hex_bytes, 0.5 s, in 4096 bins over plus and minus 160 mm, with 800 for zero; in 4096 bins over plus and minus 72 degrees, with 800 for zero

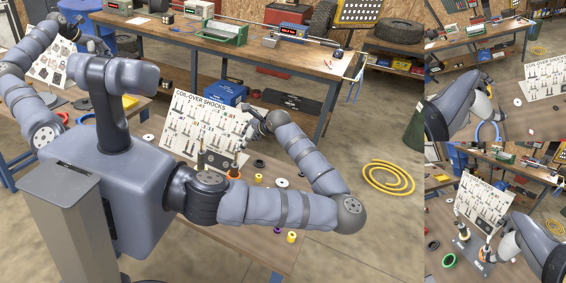R 141 631 857, -44 89 8, 17 0 98, 48, tips 15 4 124, 15 90 126, 6 44 74, -10 40 66, -21 40 59. L -435 505 1222, 41 89 -18, -40 0 -92, 47, tips 15 -4 124, 15 -89 125, 6 -43 74, -10 -40 66, -21 -39 59. Base. Camera 1687, 3 60 80, 100 -5 0

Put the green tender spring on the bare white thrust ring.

BED72679987380470C801800800800800800800800800800800800800800800800800800800800800800812800800800800800800800800800800800800800800800800800800
